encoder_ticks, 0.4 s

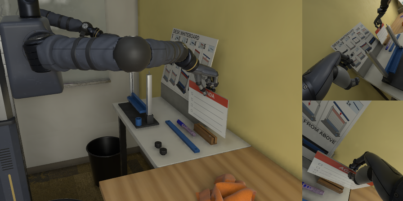R joints 101 57 -108 102 51 -51 65, 640 -288 199, 20 -1 -98, 98 -4 20, 0, tips 15 38 124, 25 51 125, 6 53 125, -9 40 61, -21 40 55. L joints 22 103 -31 128 129 -12 -38, 463 278 256, 38 -31 -87, -68 55 -49, 36, tips 15 -21 124, 21 -72 125, 4 -72 125, -12 -73 122, -27 -75 109. Torso joints 687. Camera 19 -1165 571, 37 85 -36, 92 -40 0
3200,2698,819,3206,2627,1464,2786,0,15,38,124,25,51,125,6,53,125,-9,40,61,-21,40,55,2294,3217,1693,3504,3521,1913,1615,36,15,-21,124,21,-72,125,4,-72,125,-12,-73,122,-27,-75,109,687

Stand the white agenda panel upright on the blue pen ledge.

3198,2698,818,3207,2624,1464,2788,0,17,54,118,22,44,122,5,48,122,-10,40,57,-21,41,52,2299,3216,1685,3505,3522,1914,1611,36,15,-21,124,21,-72,125,4,-72,125,-12,-73,122,-27,-75,109,691
